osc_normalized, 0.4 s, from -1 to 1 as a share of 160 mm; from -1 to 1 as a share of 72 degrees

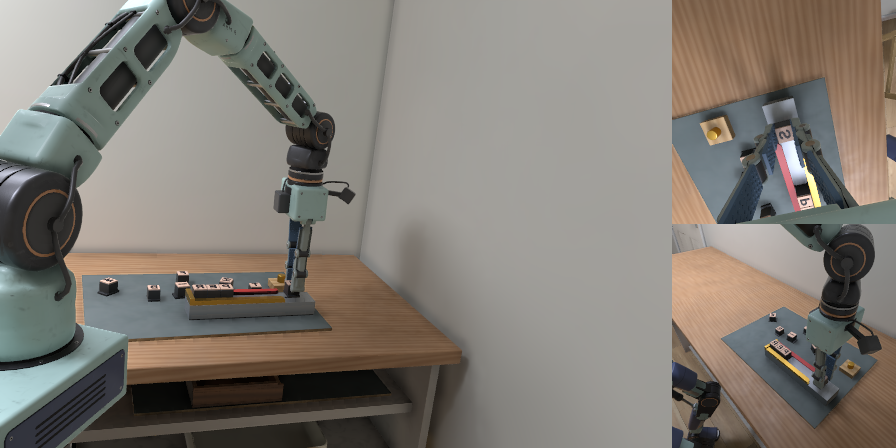R 568 -173 73, 0 -1 -100, -82 -58 0, 22. Camera -541 -471 482, 95 20 -25, 23 -96 12

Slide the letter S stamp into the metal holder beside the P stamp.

[-0.004, 0.006, -0.042, 0.000, 0.000, 0.000, 0.82]
